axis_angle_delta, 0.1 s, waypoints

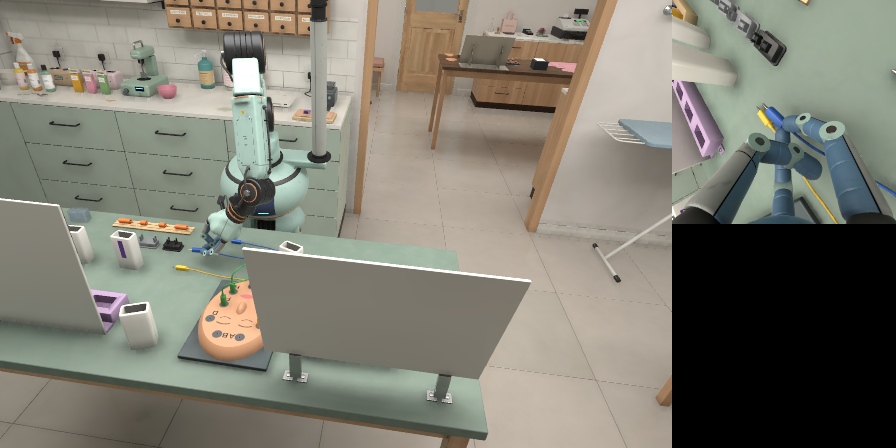R 426 -38 48, 6 -64 -76, -6 76 -65, 14, tips 0 29 102, 8 3 143, -8 3 143. Base. Camera 1332 417 755, -84 -8 -54, -12 99 4

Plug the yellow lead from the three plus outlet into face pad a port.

position: -1.0 -0.1 -1.4; rotation: -0.01 0.04 -1.00 4.2; gripper: 0.0; thumb: 0.0 0.0 0.0; index: -1.0 -0.1 -0.5; middle: 1.0 -0.1 -0.5
base: 0.0 0.0 0.0
